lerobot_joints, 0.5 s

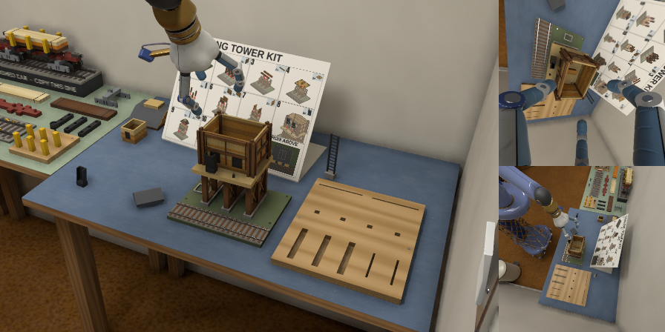R joints 27 36 14 80 -7 38 -3, 677 -183 291, 44 -7 -89, 88 -15 45, 87, tips 0 -52 146, 44 26 147, -44 26 146. Torso joints 572. Base. Camera -132 -633 733, 76 34 -56, 42 -91 1
{"j1.pos": 27.2, "j2.pos": 36.0, "j3.pos": 14.1, "j4.pos": 80.0, "j5.pos": -7.3, "j6.pos": 38.5, "j7.pos": -3.0, "grip.pos": 61, "thumb_x.pos": 0.0, "thumb_y.pos": -52.0, "thumb_z.pos": 146.5, "index_x.pos": 44.1, "index_y.pos": 25.7, "index_z.pos": 146.6, "middle_x.pos": -44.4, "middle_y.pos": 25.8, "middle_z.pos": 146.4, "t1.pos": 572.2, "forward.pos": 0.0, "left.pos": 0.0, "turn_left.pos": 0.0}

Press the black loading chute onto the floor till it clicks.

{"j1.pos": 26.1, "j2.pos": 43.1, "j3.pos": 12.1, "j4.pos": 80.3, "j5.pos": -8.4, "j6.pos": 30.4, "j7.pos": -2.3, "grip.pos": 62, "thumb_x.pos": 0.0, "thumb_y.pos": -52.5, "thumb_z.pos": 146.5, "index_x.pos": 44.7, "index_y.pos": 26.2, "index_z.pos": 146.6, "middle_x.pos": -45.1, "middle_y.pos": 26.3, "middle_z.pos": 146.4, "t1.pos": 572.3, "forward.pos": -0.1, "left.pos": 0.0, "turn_left.pos": 0.0}
